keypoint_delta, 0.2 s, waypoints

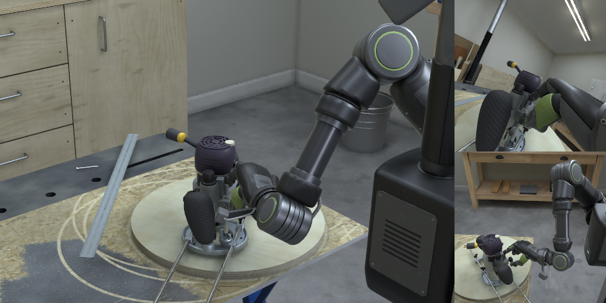R 12 643 1213, -41 70 58, 6 -62 78, 23, tips 16 24 114, 17 77 113, 6 50 71, -12 46 64, -26 44 58. Camera 1612, 0 42 91, 100 -1 0

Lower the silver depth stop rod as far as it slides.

R500501501502499504501505497t500500500i500499500m500500499r500500500l500499499
